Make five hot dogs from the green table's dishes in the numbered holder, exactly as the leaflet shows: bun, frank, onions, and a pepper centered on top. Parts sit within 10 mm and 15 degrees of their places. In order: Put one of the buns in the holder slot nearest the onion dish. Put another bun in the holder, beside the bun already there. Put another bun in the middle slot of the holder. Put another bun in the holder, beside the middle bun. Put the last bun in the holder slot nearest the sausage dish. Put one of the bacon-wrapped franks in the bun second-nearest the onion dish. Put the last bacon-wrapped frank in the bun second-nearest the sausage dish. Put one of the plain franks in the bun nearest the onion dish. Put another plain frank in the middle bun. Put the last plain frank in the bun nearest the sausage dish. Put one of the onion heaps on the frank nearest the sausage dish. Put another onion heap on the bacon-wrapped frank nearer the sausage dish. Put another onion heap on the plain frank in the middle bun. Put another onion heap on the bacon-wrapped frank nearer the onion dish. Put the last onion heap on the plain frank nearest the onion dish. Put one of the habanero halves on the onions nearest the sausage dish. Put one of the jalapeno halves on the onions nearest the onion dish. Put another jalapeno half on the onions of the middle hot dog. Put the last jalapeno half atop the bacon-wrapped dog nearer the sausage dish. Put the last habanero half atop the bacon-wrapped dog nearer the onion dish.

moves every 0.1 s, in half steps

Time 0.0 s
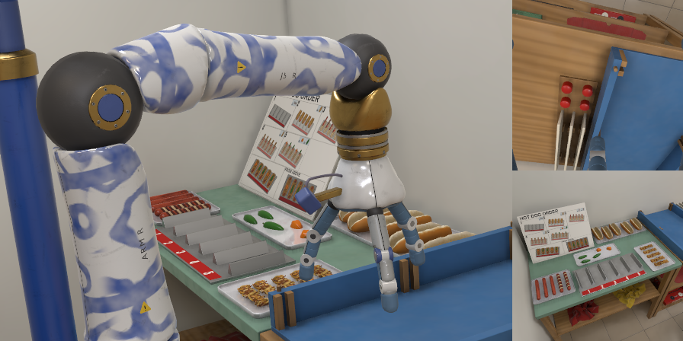C514 R525592490500600501489500599142t500418647i571541647m429541647e458526443

hold
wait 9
R500496500
R500484500e500484500
R500468500e500466500
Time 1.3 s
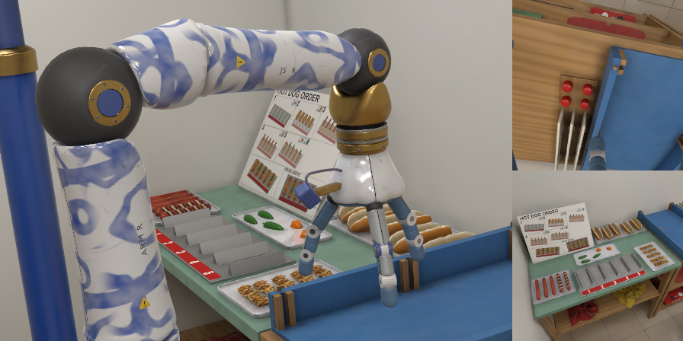C514 R525589490500600500489500599142t500418647i571541647m429541647e458524443

R500454500e500456500
R500446500e500456500
R500448500e500458500
R500456500e500458500
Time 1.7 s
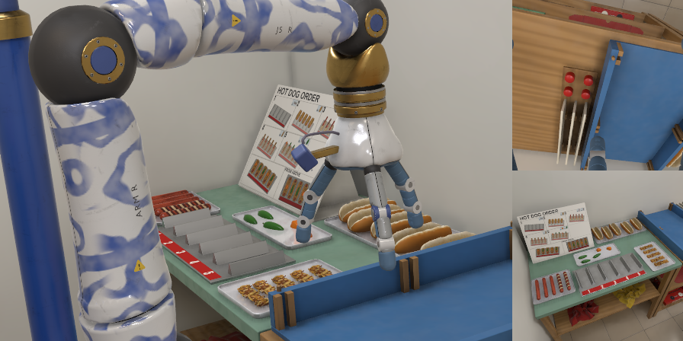C514 R525578490500600501489499599142t500418647i571541647m429541647e458515443

R500460500e500458500
R500460500e500458500
R500458498e500458500
R500460498e500458500
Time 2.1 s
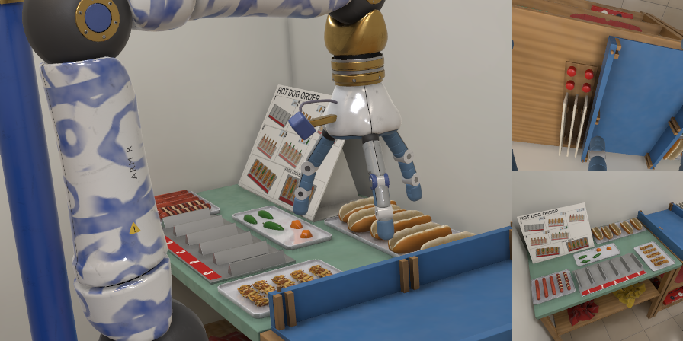C514 R525569490500600500489500599142t500418647i571541647m429541647e458506443

R500468500e500458500
R500484500e500472500
hold
hold
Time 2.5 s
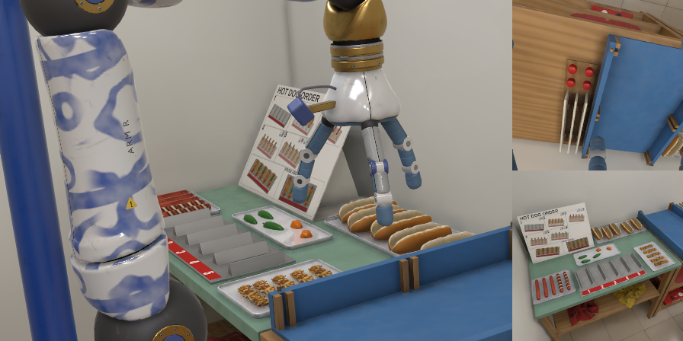C514 R525566490500600500489500599142t500418647i571541647m429541647e458500443

hold
hold
hold
B500501500
B500504501
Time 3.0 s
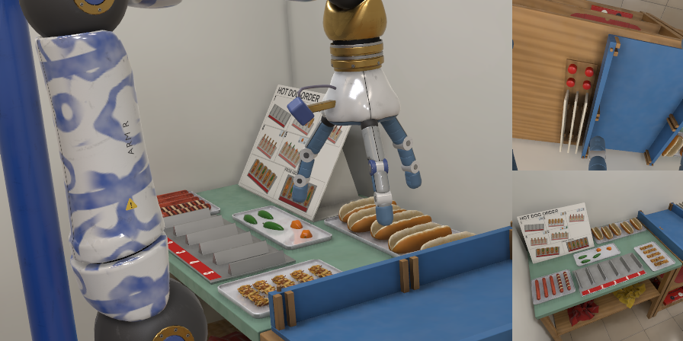C514 R525566490500600501489499599142t500418647i571541647m429541647e458500443

B499507502
B499510503
B499514504
B498517505
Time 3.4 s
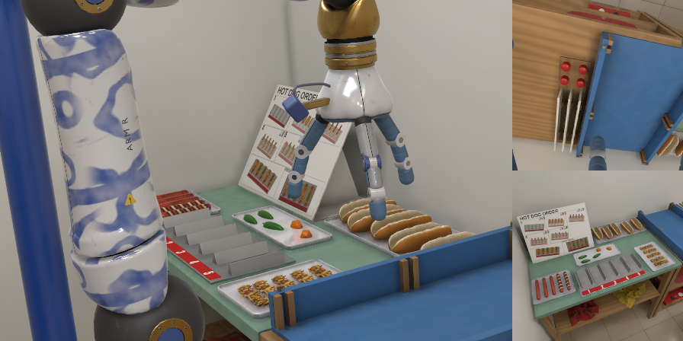C514 R523566496500600501488499599142t500418647i571541647m429541647e457500447

B498520506
B498523506
B497527507
B497530508
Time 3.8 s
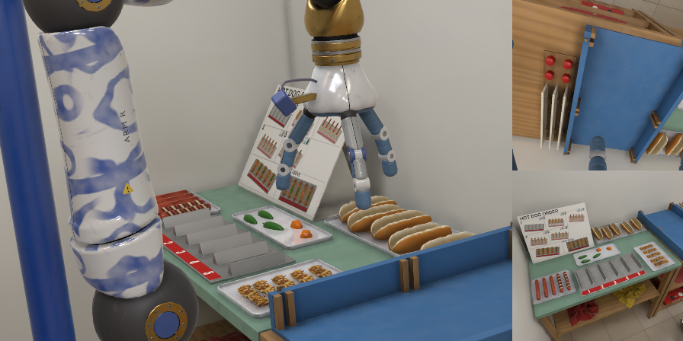C514 R520566507500600501486499599142t500418647i571541647m429541647e455500457

B497532509
B497535510
B496537510
B496540511
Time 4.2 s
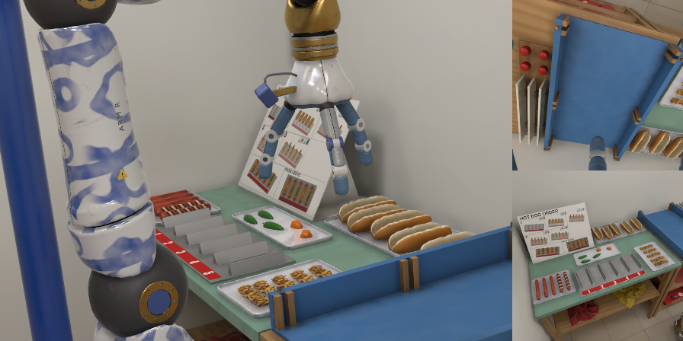C514 R515566522500600501483499599142t500418647i571541647m429541647e451500472

B496541512
B496544512
B495545512
B495547513
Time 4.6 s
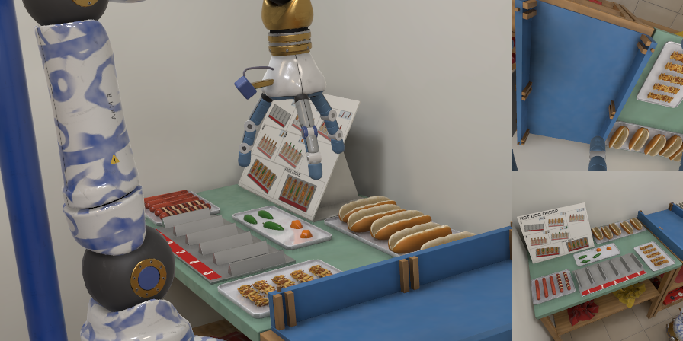C514 R507566546500600500479500598142t500418647i571541647m429541647e446500490

B495548514
B495550514
B495551514
B495551514
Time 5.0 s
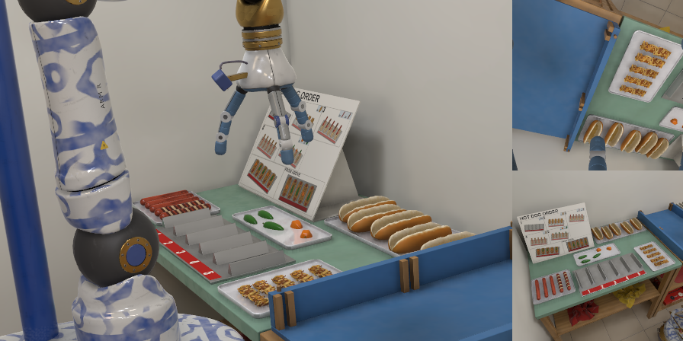C514 R497566569500600500475500597142t500418647i571541647m429541647e439500511

B494552514
B494552515
B495552515
B495552514
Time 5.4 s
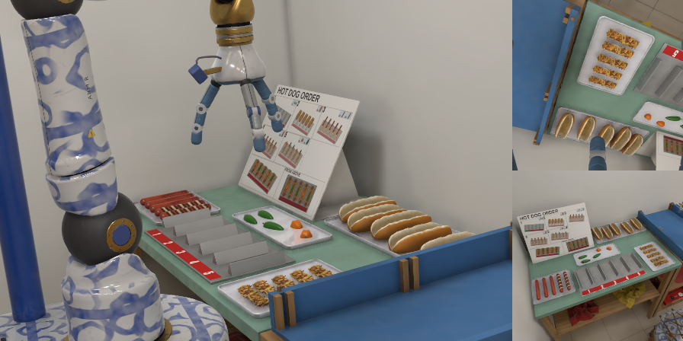C514 R487566593500600500471500596142t500418647i571541647m429541647e431500532

B495551514
B495551514
B495550514
B495549514
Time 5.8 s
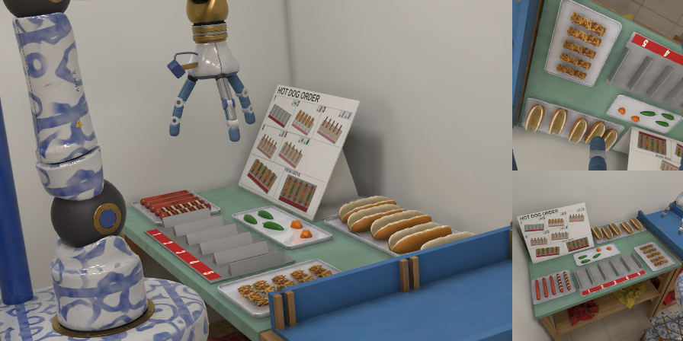C514 R475566616500600500467500594142t500418647i571541647m429541647e422500553

B495548513
B495546513
B495544513
B495543512
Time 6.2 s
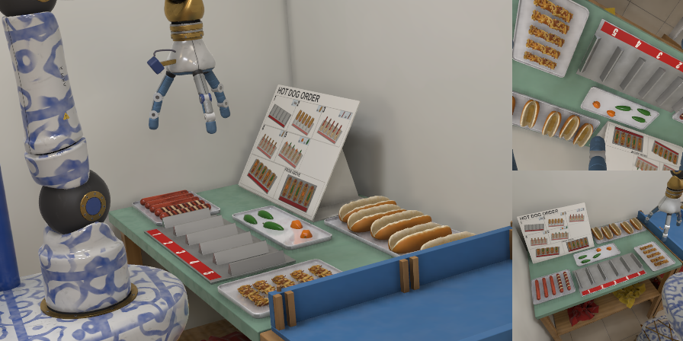C514 R464566636500600500463500593142t500418647i571541647m429541647e413500571

B496541511
B496538510
B497535510
B497533509
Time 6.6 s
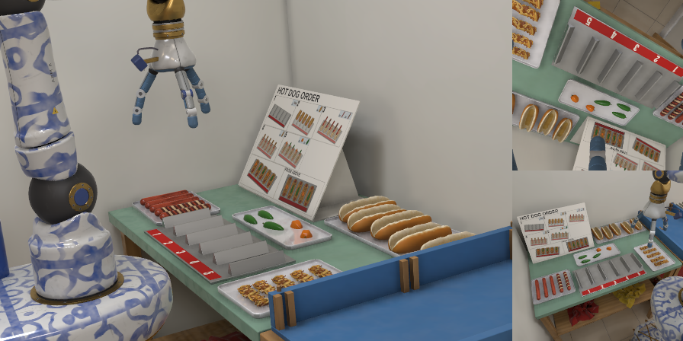C514 R454566652500600501460500592142t500418647i571541647m429541647e405500586

B497531508
B497528508
B497524507
B498521506
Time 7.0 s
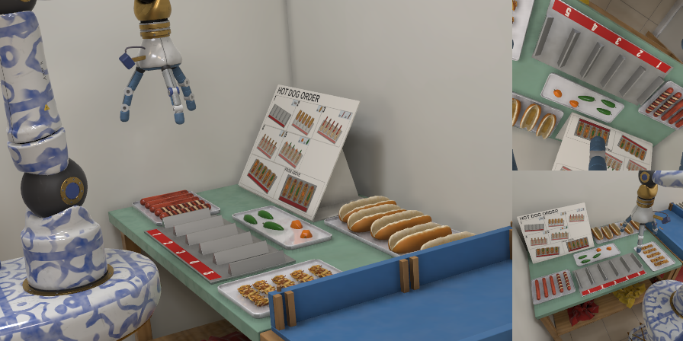C514 R447566663500600500458500591142t500418647i571541647m429541647e399500597

B499519505
B499515504
B499512503
B499508503
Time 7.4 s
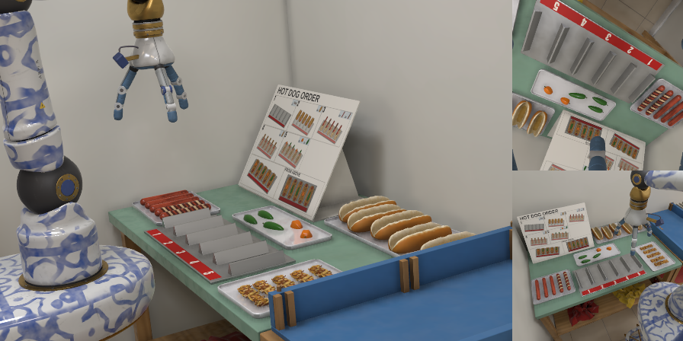C514 R443566669500600500457500590142t500418647i571541647m429541647e396500603

B499505502
hold
hold
hold
hold
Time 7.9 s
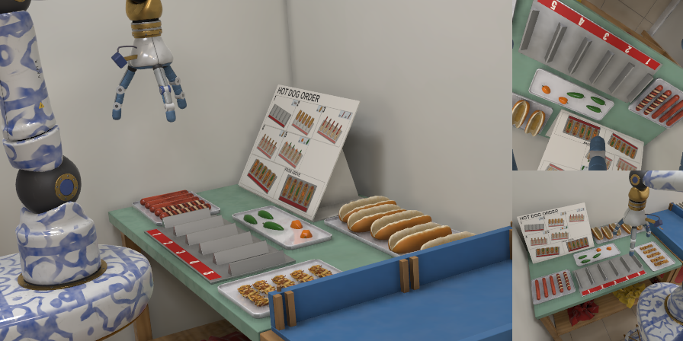C514 R442566670500600500457500590142t500418647i571541647m429541647e395500604

hold
B504499500
B513498499
B523497498
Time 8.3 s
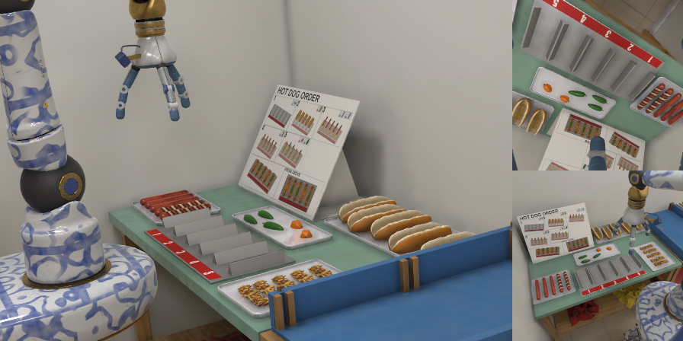C514 R444566670500600501457500590142t500418647i571541647m429541647e397500605

B532495497
B537494497
B538494497
B536495497
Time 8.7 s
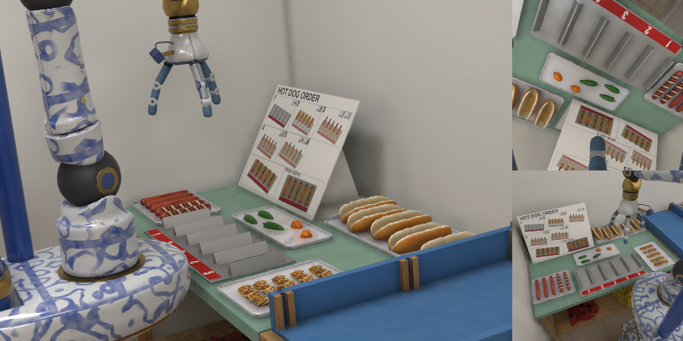C514 R462566675500600500458500591142t500418647i571541647m429541647e411500609

B530496497
B521497498
B510498499
hold
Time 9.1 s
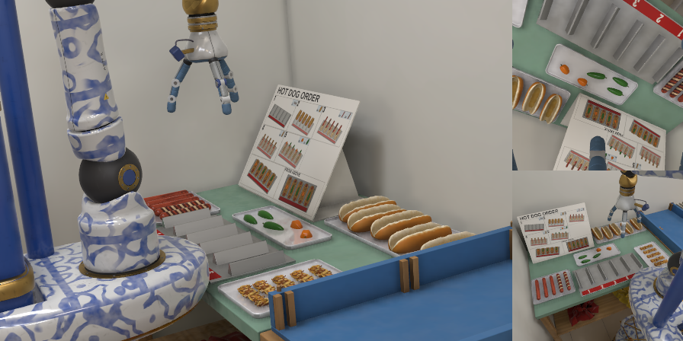C514 R469566677500600500458499591142t500418647i571541647m429541647e421500612

hold
hold
hold
hold
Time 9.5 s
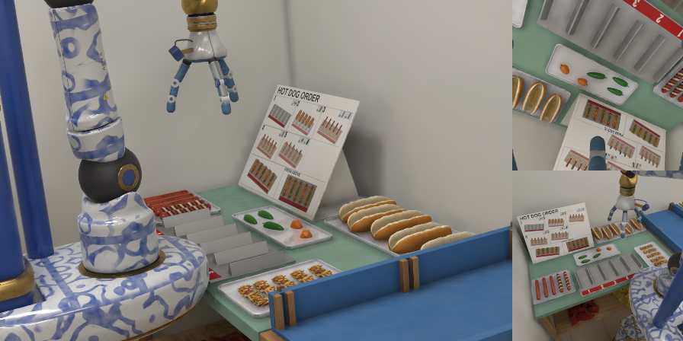C514 R469566677500600500458500591142t500418647i571541647m429541647e421500612

R508506498t500502500i498499500m502499500
R521512495t500508500i493496500m507496500
R541524493t500512500i490494500m510494500
R555534490500498500500t500511500i491495500m509495500
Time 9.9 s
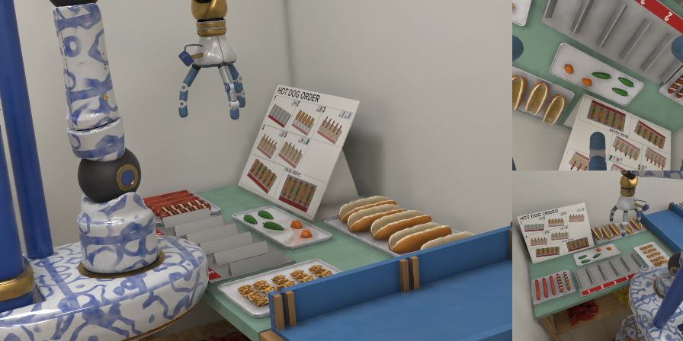C514 R474569676500600501458499591132t500426647i564537647m436537647e422500614

R571544488t500508500i491495500m509495500
R581548486t500506500i491495500m509495500
R585550485500498498500t500505500i491495500m509495500
R585552485t500505500i491495500m509495500
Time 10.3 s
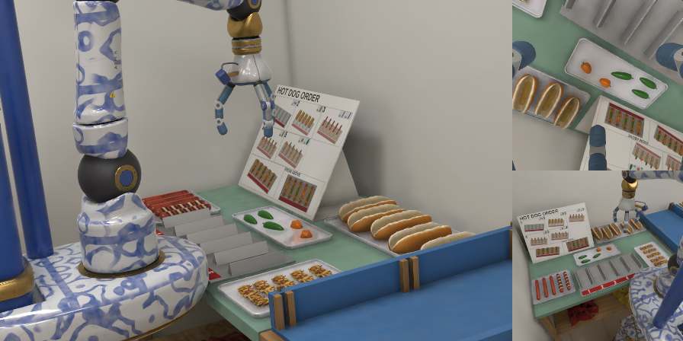C514 R493581673499600500457500590107t500436647i552530647m448530647e431500621

R585552485t500507500i497498500m503498500
R585550485t500507500i497498500m503498500
R585550485500498498500t500499500i497498500m503498500
R585552485t500505500i486492499m514492499
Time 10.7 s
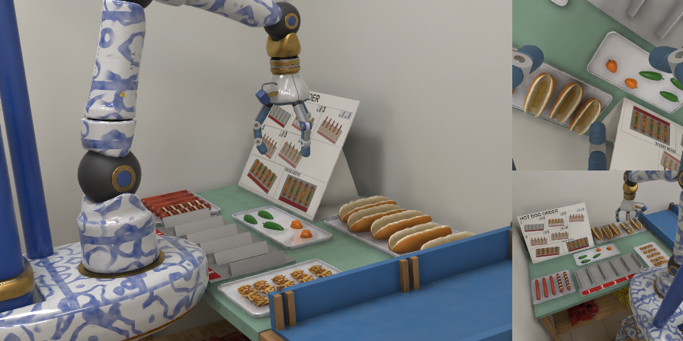C514 R511592670499600500456500590097t500441647i548527647m452527647e444503629

R587552484500498498500t500501500i499500500m501500500
R585550485t500505500i497498500m503498500
R585552487502498498500t500501500i506504500m494504500
R585552487
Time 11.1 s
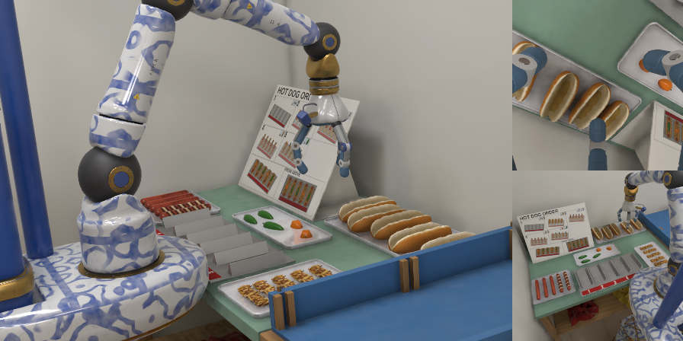C514 R529603666499600500455499589090t500445647i545526647m455526647e459509636

R585550485499498496500
R585550485i502501500m498501500
R585552487
R585552487502498498500
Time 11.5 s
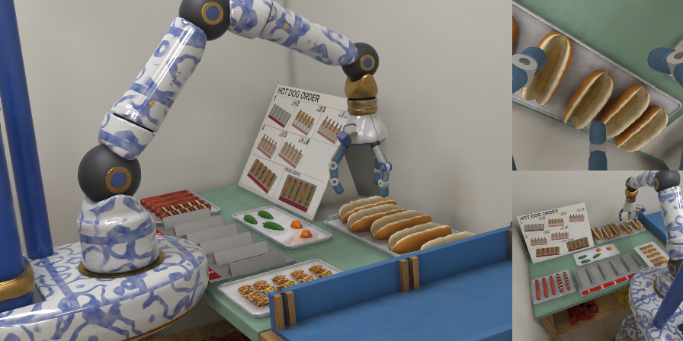C514 R548615663499600500454500589094t500444647i547528647m453528647e475519639

R577546489
R565538489
R546526494500500498500
R528516498
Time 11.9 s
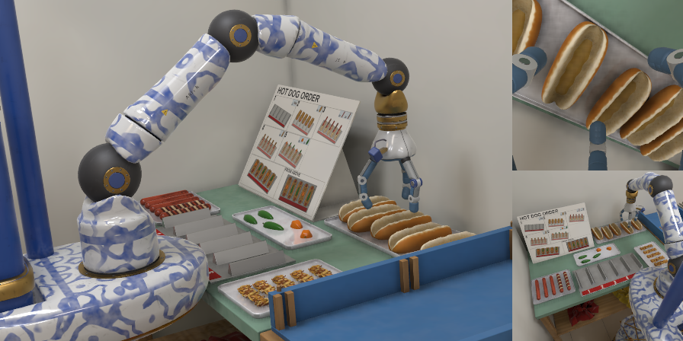C514 R560622661499600500453500588094t500444647i547528647m453528647e486530640

R514508499
hold
hold
hold
hold
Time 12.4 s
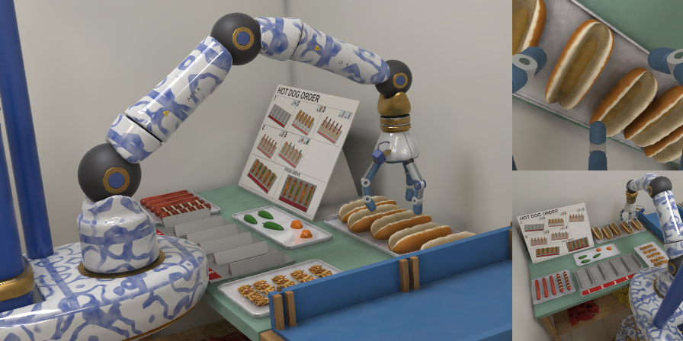C514 R561623661500600500453500588094t500444647i547528647m453528647e488532640

hold
R502498500
hold
R500498500
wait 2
R505508503
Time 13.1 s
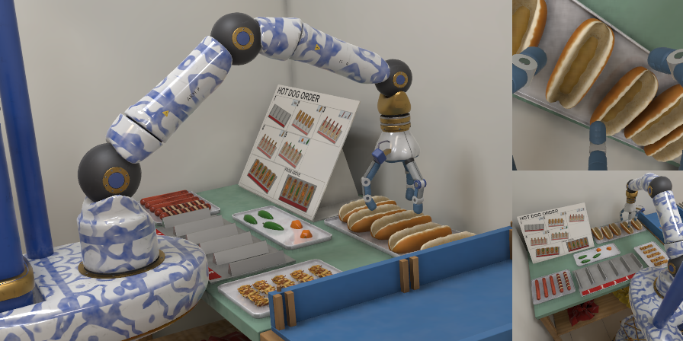C514 R561622661500600500453500588094t500444647i547528647m453528647e488532640

R510516506
R519530510
R523540513
R526548515
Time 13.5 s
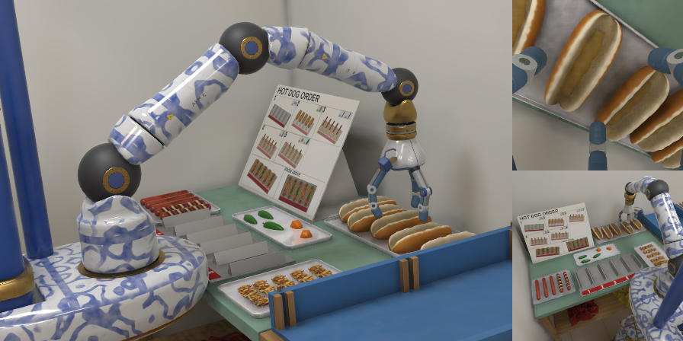C514 R565628663500600500453500589094t500444647i547528647m452528647e492538642

R523550513
R516544509
R508538506
R503530503
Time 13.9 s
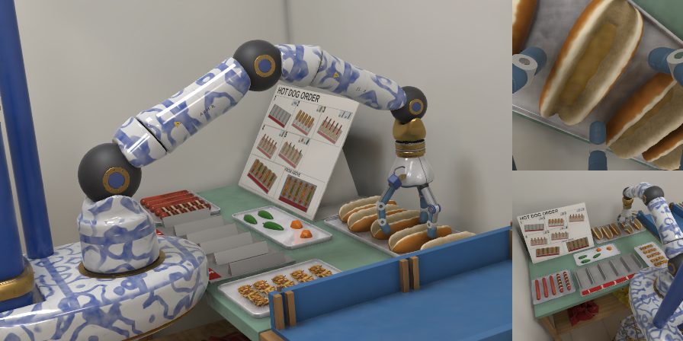C514 R569638665500600500454500589094t500444647i547528647m452528647e496546643

R500524500
R500516498
R500510500
R500504500
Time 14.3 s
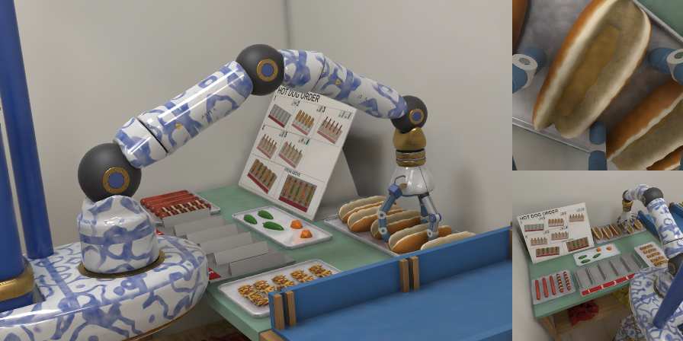C514 R569642665500600500454500589094t500444647i547528647m453528647e497547644

hold
Rt500503500i498499500m502499500
Rt500508500i493496500m507496500
Rt500512500i490494500m510494500
Ri490494500m510494500
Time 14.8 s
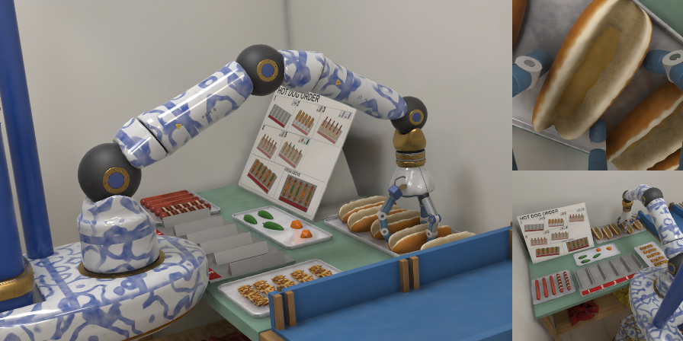C514 R569642665500600500454500589082t500451647i542525647m458525647e497547644

Rt500503500i498499500m502499500
Rt500504499i495496499m505497499
Rt500509498i489492498m511493498
Rt500513497i484489496m515490496
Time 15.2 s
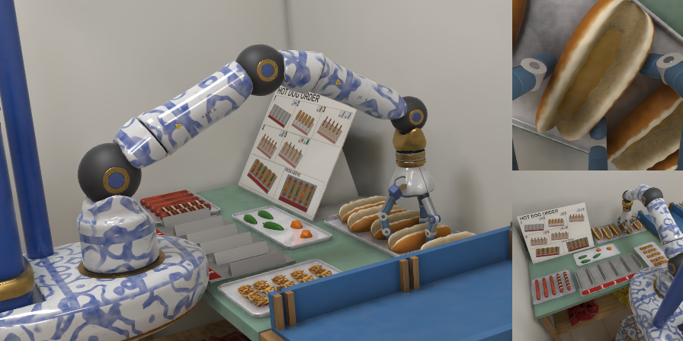C514 R569642665500600500454500589074t500454647i538523647m462523647e497547644

Ri486491497
R500500498t500517497i485490496m515489496
Rt500518497i487490496m513490496
R502498498t500518497
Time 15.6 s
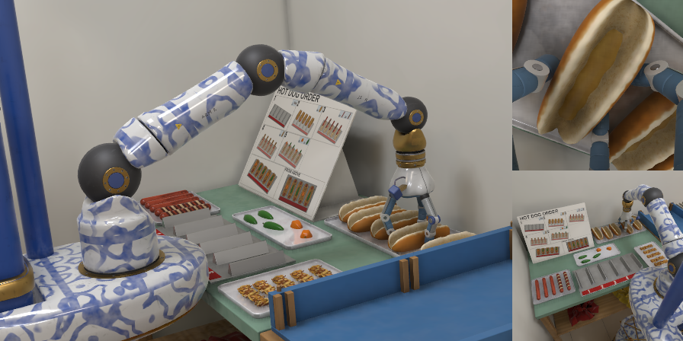C514 R569642665500600500454500589056t500457646i526519645m473519645e497547643

Rt500515497i493492498m507492498
Rt500510498i497495499m503495499
R500500498t500507499i501497500m500497500
Rt500505499i503498501m497498501
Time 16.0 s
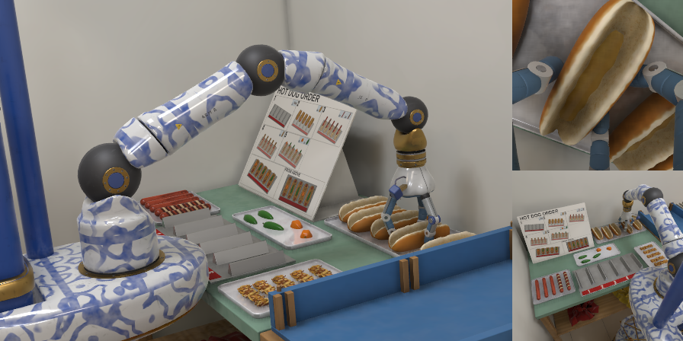C514 R569642665500600500454500589054t500460646i526518645m474518645e497547643

Rt500503500i504499501m496499501
Rt500502500i505499501m495499501
Ri505500501m495500501
Rt500502500i505500501
